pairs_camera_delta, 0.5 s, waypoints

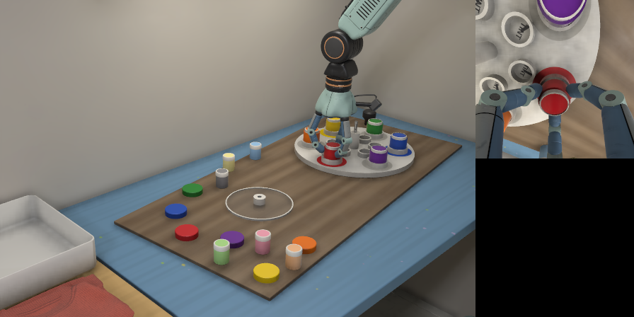R 227 -24 1465, -2 91 41, -58 32 -75, 35, tips 0 -27 145, 22 13 145, -21 12 145. Base. Camera 628, 1 -91 -41

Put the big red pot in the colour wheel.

position x=+0 y=+1 z=+0 grip=+11 thumb thumb_x=+0 thumb_y=-6 thumb_z=+1 index index_x=+5 index_y=+3 index_z=+1 middle middle_x=-6 middle_y=+3 middle_z=+1 | base forward=+0 left=+0 turn_left=+0.0
